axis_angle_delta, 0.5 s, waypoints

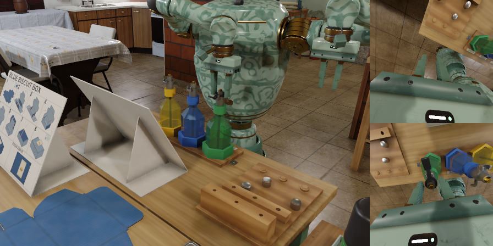R 432 102 238, 0 0 -100, -13 -99 0, 40. L 391 411 308, 1 0 -100, -1 -100 0, 25. Base. Camera 1355 536 590, -77 -48 -42, -53 85 1

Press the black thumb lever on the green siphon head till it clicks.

right position: 0.0 0.0 0.9
left position: 0.0 0.0 0.0
base: 0.0 0.0 0.0
